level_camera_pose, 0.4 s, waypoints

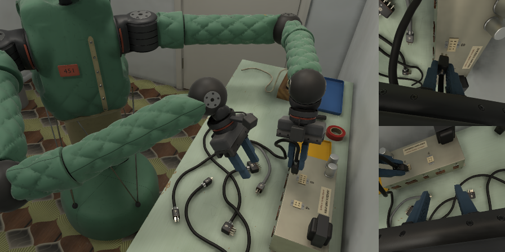R 151 594 521, 52 81 -28, -49 0 -87, 49. L 288 637 566, -2 92 -40, 85 -20 -49, 17. Camera 771, 0 66 75, 100 -1 0
R538649380552581472451500413049 L572659392498592460585480451017

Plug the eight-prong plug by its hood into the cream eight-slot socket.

L578661392486593465592499460000
